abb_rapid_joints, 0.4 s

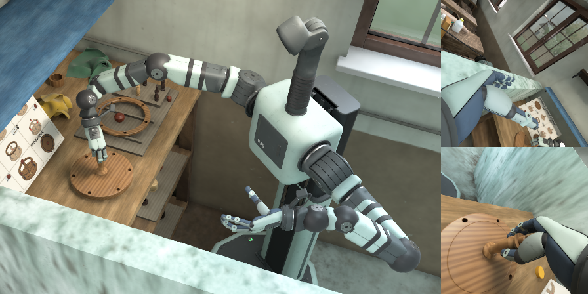R joints 108 38 -7 49 -60 -57 -64, 530 -384 114, -1 -1 -100, 21 98 -1, 21, tips 12 20 105, 20 54 105, 4 55 105, -9 36 47. L joints 151 103 64 141 36 1 33, 420 215 446, 34 -93 10, -92 -31 25, 81, tips 13 10 103, 18 -89 104, 3 -89 105, -11 -90 102. Torso joints 756. Base. Camera 1026 869 1553, -44 -54 -72, -83 55 9
T_ROB_R: MoveAbsJ [107.6,37.8,-6.5,49.0,-60.1,-57.2,-63.5], vmax, fine, tool0;
T_ROB_R: g_MoveTo 21.3;
T_ROB_R: Set_thumb [12.4,20.3,104.5];
T_ROB_R: Set_index [19.9,53.8,105.3];
T_ROB_R: Set_middle [4.5,54.7,104.7];
T_ROB_R: Set_ring [-8.5,36.3,46.9];
T_ROB_L: MoveAbsJ [151.0,103.3,64.1,141.3,36.1,0.5,33.1], vmax, fine, tool0;
T_ROB_L: g_MoveTo 80.6;
T_ROB_L: Set_thumb [12.6,10.3,103.3];
T_ROB_L: Set_index [17.7,-89.0,104.3];
T_ROB_L: Set_middle [3.4,-89.5,105.3];
T_ROB_L: Set_ring [-10.6,-90.1,102.1];
Set_torso [756.2];
Set_base [0.0,0.0,0.0];

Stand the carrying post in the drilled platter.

T_ROB_R: MoveAbsJ [127.0,26.6,-25.9,87.4,-40.7,-14.1,-48.2], vmax, fine, tool0;
T_ROB_R: g_MoveTo 6.8;
T_ROB_R: Set_thumb [13.4,41.1,98.5];
T_ROB_R: Set_index [18.1,44.3,102.3];
T_ROB_R: Set_middle [4.4,46.4,102.0];
T_ROB_R: Set_ring [-8.5,36.2,46.9];
T_ROB_L: MoveAbsJ [151.0,103.1,64.0,141.2,36.0,0.6,33.1], vmax, fine, tool0;
Set_base [-0.1,-0.1,0.0];
